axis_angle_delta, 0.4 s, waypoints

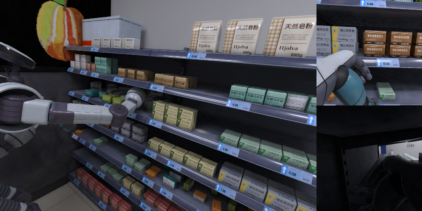R 1042 -454 1179, 65 -34 -68, -7 -92 39, 62, tips 22 17 153, 30 99 155, 6 99 154. L 554 247 833, 47 -54 -70, -88 -24 -40, 51, tips 22 -22 153, 29 -93 154, 6 -94 154. Base. Camera -149 -1159 1501, 80 53 -26, 57 -81 10

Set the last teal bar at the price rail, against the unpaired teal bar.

right position: 0.1 0.1 -1.2; rotation: 0.54 0.45 -0.71 4.3; thumb: 0.0 0.0 0.0; index: 0.0 0.0 0.0; middle: 0.0 0.0 0.0
left position: 0.0 0.0 0.0; rotation: -0.83 -0.39 -0.41 0.1; gripper: 5.1; thumb: 0.0 0.0 0.0; index: 0.0 0.0 0.0; middle: 0.0 0.0 0.0
